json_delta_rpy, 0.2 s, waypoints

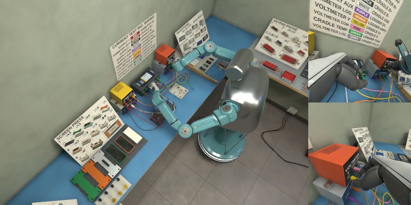R 663 -106 144, 59 -14 -79, -23 -97 0, 0, tips 16 36 124, 16 56 126, 7 45 63. L 643 139 169, -17 -87 -47, -98 20 0, 11, tips 15 -28 125, 15 -66 125, 6 -43 74. Base. Camera 248 1055 1474, 24 -48 -85, -90 -44 -1

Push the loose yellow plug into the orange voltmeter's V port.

{"right": {"position": {"x": 3.6, "y": -0.5, "z": 0.0}, "rotation": {"roll": 0.0, "pitch": 0.0, "yaw": 0.1}, "thumb": {"thumb_x": 4.0, "thumb_y": 24.0, "thumb_z": -10.0}, "index": {"index_x": 5.0, "index_y": -25.0, "index_z": -11.0}}, "left": {"position": {"x": 0.1, "y": -0.2, "z": 0.8}, "rotation": {"roll": 0.6, "pitch": 0.0, "yaw": 0.0}, "grip": 0.13, "thumb": {"thumb_x": -0.5, "thumb_y": -0.2, "thumb_z": -0.8}, "index": {"index_x": -0.9, "index_y": 0.9, "index_z": -0.5}, "middle": {"middle_x": -0.1, "middle_y": -0.1, "middle_z": 0.2}}, "base": {"forward": 0.1, "left": 0.5, "turn_left": 0.0}}
